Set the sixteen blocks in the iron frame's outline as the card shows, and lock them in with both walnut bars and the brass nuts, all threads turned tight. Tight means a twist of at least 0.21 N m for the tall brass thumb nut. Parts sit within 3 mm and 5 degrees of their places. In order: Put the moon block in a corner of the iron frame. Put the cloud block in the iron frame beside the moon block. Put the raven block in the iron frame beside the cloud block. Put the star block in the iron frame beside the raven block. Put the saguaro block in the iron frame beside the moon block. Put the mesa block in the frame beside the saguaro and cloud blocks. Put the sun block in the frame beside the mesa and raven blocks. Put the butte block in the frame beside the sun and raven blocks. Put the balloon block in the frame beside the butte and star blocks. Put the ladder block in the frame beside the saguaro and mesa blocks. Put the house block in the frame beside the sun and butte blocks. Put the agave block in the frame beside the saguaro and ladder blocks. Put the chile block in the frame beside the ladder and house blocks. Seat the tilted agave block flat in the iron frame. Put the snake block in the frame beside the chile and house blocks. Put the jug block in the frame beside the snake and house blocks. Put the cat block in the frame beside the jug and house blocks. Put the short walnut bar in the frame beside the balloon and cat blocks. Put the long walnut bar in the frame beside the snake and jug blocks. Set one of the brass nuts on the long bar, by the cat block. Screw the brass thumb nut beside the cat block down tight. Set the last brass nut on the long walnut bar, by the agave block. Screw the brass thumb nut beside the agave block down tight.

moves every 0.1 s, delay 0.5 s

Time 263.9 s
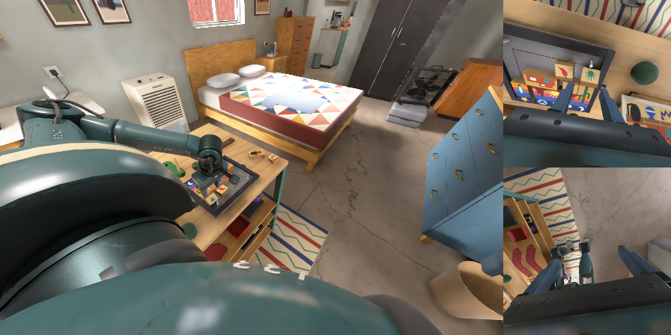C544 R595566256500600500578499437110e625521189 L463621345481597515438499422048e405543322 E539544

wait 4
L501500501
hold
hold
hold
L497503499501500500500
L494507499
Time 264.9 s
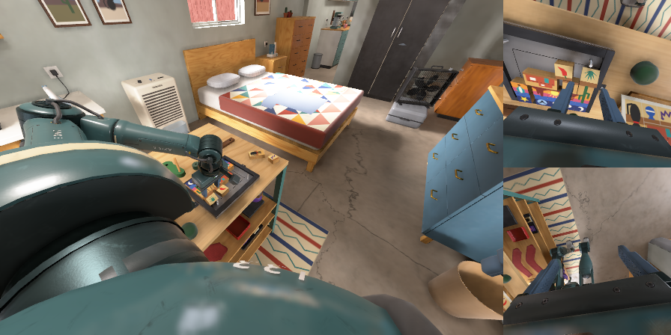C544 R595566256500600500578499437110e625521189 L463621345481597515438499422048e405543322 E539544

L495511499
L498513500
L500515500
L500517500
L500515500
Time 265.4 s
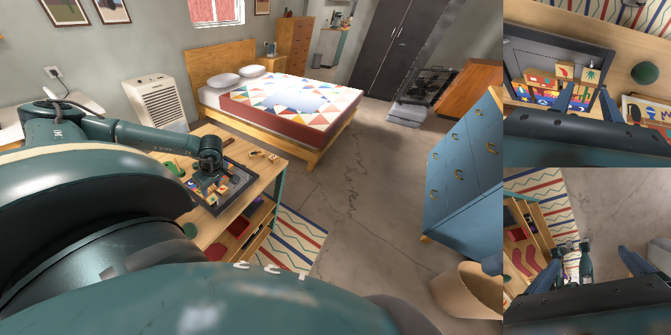C544 R595566256500600500578499437110e625521189 L463621345481597515438500422048e405543322 E539544

L500512500
L500509500
L500505500
hold
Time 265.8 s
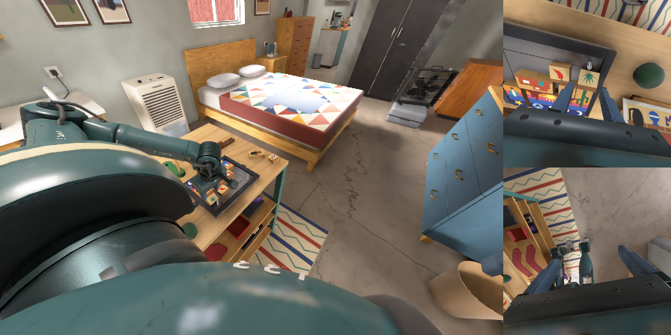C544 R595566256500600500578499437110e625521189 L462626345481597515438500422048e405544322 E539544

hold
hold
L500501500
L499502501501500500481
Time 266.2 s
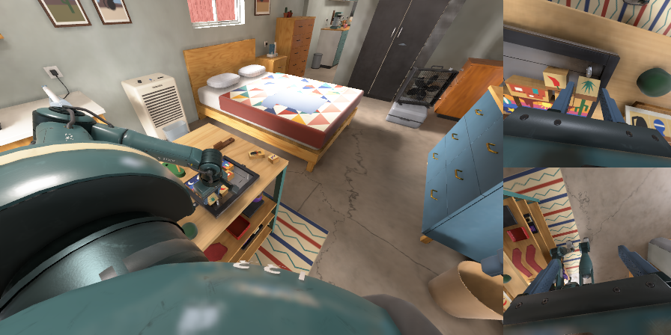C544 R595566256500600500578499437110e625521189 L462632345481597515438500422048e406546323 E539544

hold
L499500500500500500500
L500500500
hold
L500498501
L500496501499500499500
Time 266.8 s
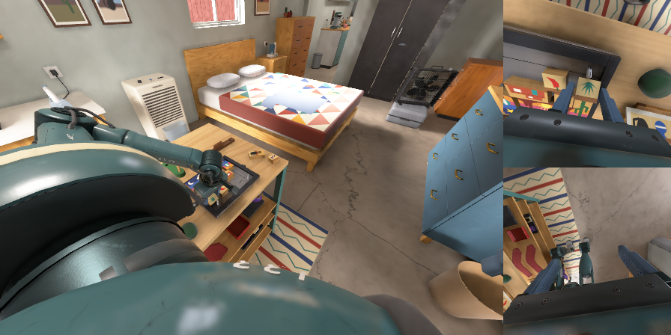C544 R595566256500600500578499437110e625521189 L462633345481597516437500422042e406547323 E539544

L501493501497500496500
L501491501494500492500
L500491501491501489500
L500491501489501487500
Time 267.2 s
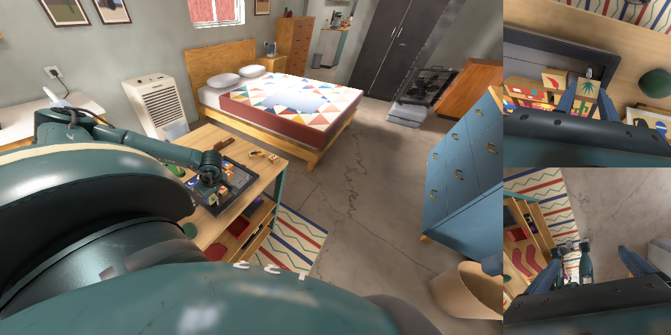C544 R595566256500600500578499437110e625521189 L462633345481597516437500422038e406547323 E539544

L501492501488500485500
L501493501487499484500
L500494501487500484500
L500494500488500485500
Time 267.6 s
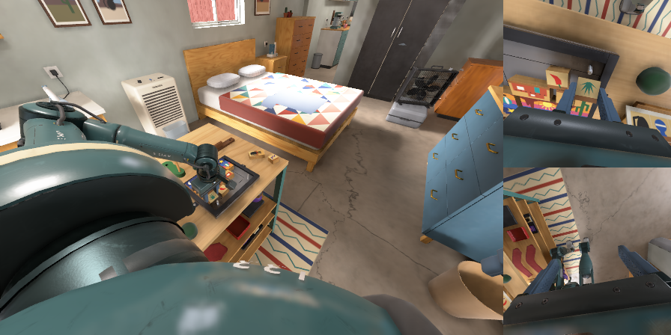C544 R595566256500600500578499437110e625521189 L462630345488599510437500422038e404543321 E539544

L500496500489500486500
L500497500491500488500
L500498500494500492500
L500498500496500495500
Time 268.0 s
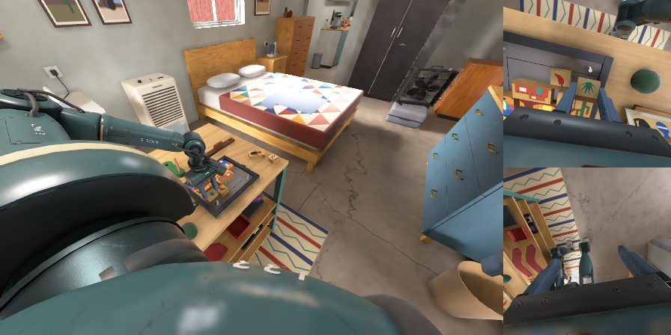C544 R595566256500600500578499437110e625521189 L462627346510599492437500422038e400536317 E539544

L501499500
L501500500
hold
hold
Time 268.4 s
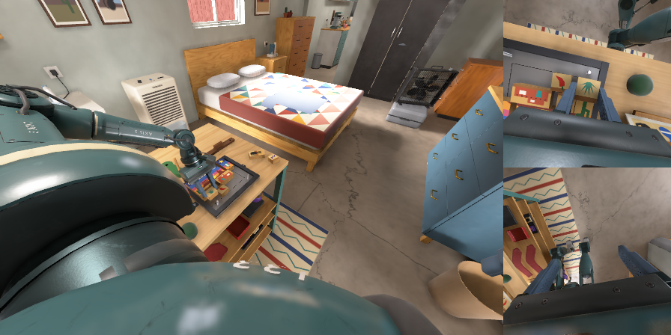C544 R595566256500600500578499437110e625521189 L462625346529593478437501422038e399534315 E539544

hold
L501505498
L501510497
L501516498
L500518500500499500500
L499517500
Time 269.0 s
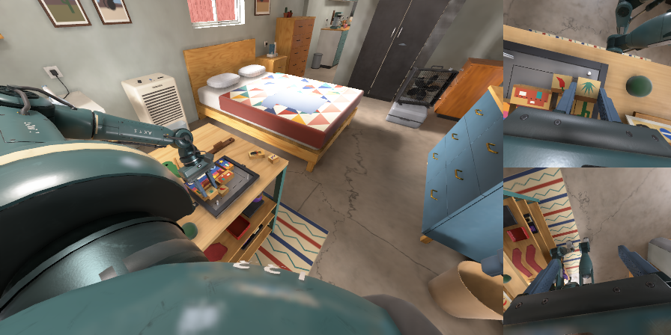C544 R595566256500600500578499437110e625521189 L462625346532592476437501422038e399534315 E539544

L498513500
L496508500
L494505500
L495502500
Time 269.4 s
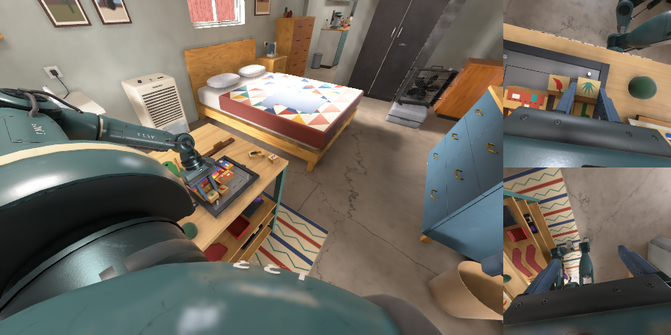C544 R595566256500600500578499437110e625521189 L462630345532592475437501422038e400536317 E539544

L498501500
hold
hold
L499500500500500500510
